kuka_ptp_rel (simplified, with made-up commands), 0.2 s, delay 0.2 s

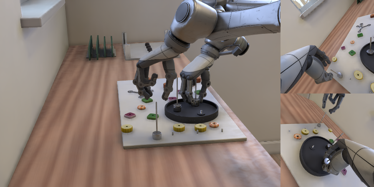R joints 78 57 -85 134 43 -69 83, 562 -80 41, -1 -1 -100, 93 36 -1, 16, tips 16 34 134, 26 67 135, 6 66 135, -11 46 60. L joints 96 59 -90 106 77 -48 45, 714 125 142, -1 0 -100, -87 50 1, 32, tips 15 -27 134, 26 -75 136, 7 -74 135, -11 -44 71. Torso joints 628. Base. Camera 824 1085 473, -7 -94 -32, -100 8 -3

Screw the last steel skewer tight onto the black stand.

R: PTP_REL {A1 1.66, A2 -3.67, A3 0.76, A4 -1.38, A5 5.36, A6 -9.23, A7 12.70}
R: GRIP(0.7)
R: SET_thumb({thumb_x -0.1, thumb_y -3.9, thumb_z 0.7})
R: SET_index({index_x 0.4, index_y 1.1, index_z 0.4})
R: SET_middle({middle_x 0.2, middle_y 1.4, middle_z 0.1})
L: PTP_REL {A1 0.38, A2 0.12, A3 0.15, A4 0.02, A5 0.50, A6 -0.28, A7 -0.21}
L: GRIP(31.7)
SET_torso({t1 -4.0})
